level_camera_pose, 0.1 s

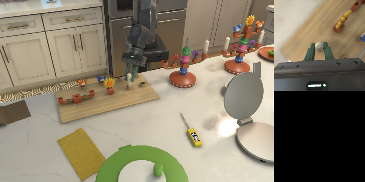R -37 630 962, -22 82 -53, -92 1 39, 24. Base. Camera 1613, 0 59 81, 100 0 0
R491657490478582447408501539024 B500500500

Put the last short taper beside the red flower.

R491657491478582447408501539000
